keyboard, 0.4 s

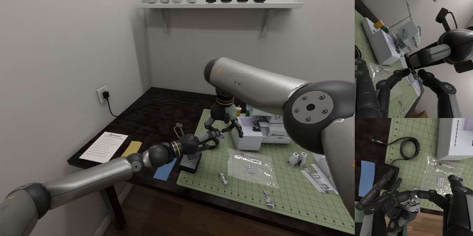R 173 418 534, 7 99 14, 100 -7 2, 11, tips 0 -16 130, 23 79 145, 0 13 132, -23 77 145. L 144 414 507, 92 -7 39, 15 -84 -52, 15, tips 0 17 144, 23 -100 131, 0 -15 147, -23 -101 131. Camera 594, 0 55 84, 100 0 0

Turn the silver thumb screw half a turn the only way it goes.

R> x11 L> a1 f1 k16 e1 l2
